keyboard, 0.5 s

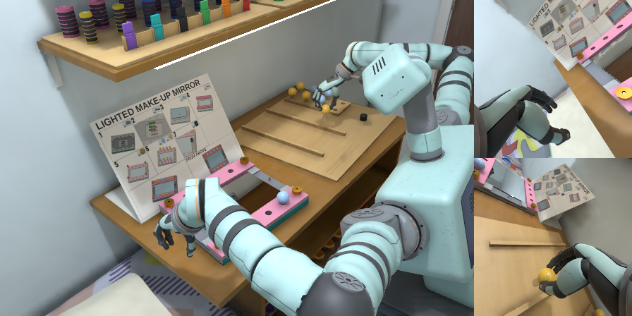R 272 632 1225, 1 100 1, -100 1 5, 23, tips 13 22 104, 18 57 105, 3 58 105. L -150 618 591, 1 100 0, 84 -1 -54, 42, tips 12 -12 104, 18 -66 105, 3 -67 105. Base. Camera 754, -3 56 83, 100 5 0

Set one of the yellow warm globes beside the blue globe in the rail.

R> a65 r7 s125 x15 L> x1
